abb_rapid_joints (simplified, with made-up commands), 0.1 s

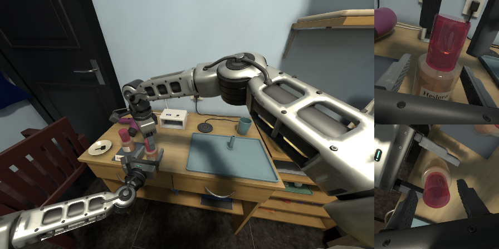R joints 103 1 -115 62 -67 75 130, 517 13 863, 0 0 -100, 96 27 0, 61. L joints 56 31 -101 100 -47 -52 -66, 524 10 802, 89 -45 -7, -45 -89 0, 76. Torso joints 326. Base. Head -17 36. Camera 123 -26 1214, 77 -24 -59, -29 -96 0
T_ROB_R: MoveAbsJ [102.8,0.6,-114.6,62.1,-66.8,75.3,130.0], v10, fine, tool0;
T_ROB_R: g_MoveTo 61.0;
T_ROB_L: MoveAbsJ [56.4,31.2,-101.0,99.7,-46.8,-52.5,-66.5], v10, fine, tool0;
T_ROB_L: g_MoveTo 76.4;
Set_torso [325.6];
Set_base [0.0,0.0,0.0];
Set_head [-17.1,36.2];

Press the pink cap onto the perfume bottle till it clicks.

T_ROB_R: MoveAbsJ [105.8,1.1,-113.0,62.0,-65.2,78.5,129.5], v150, fine, tool0;
T_ROB_L: MoveAbsJ [56.5,31.3,-100.9,100.0,-46.4,-52.5,-66.8], v20, fine, tool0;
T_ROB_L: g_MoveTo 91.4;
